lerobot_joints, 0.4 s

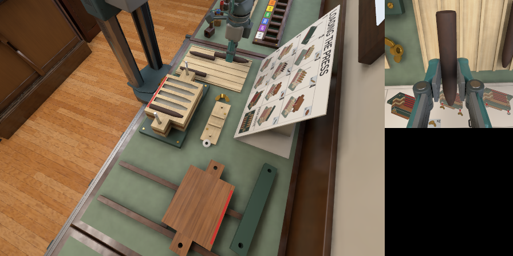R joints 11 92 93 99 0 -92 157, 687 -124 122, -1 0 -100, -21 98 0, 18. Torso joints 641. Base. Camera 902 -627 580, -30 34 -89, 81 59 -4
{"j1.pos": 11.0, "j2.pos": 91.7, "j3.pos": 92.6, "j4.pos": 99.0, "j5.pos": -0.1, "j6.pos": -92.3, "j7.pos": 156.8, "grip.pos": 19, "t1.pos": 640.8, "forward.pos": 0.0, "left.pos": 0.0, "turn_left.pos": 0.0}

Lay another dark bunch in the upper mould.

{"j1.pos": 17.7, "j2.pos": 96.3, "j3.pos": 94.6, "j4.pos": 100.9, "j5.pos": -0.2, "j6.pos": -96.8, "j7.pos": 149.5, "grip.pos": 17, "t1.pos": 640.7, "forward.pos": -0.1, "left.pos": 0.2, "turn_left.pos": 0.0}
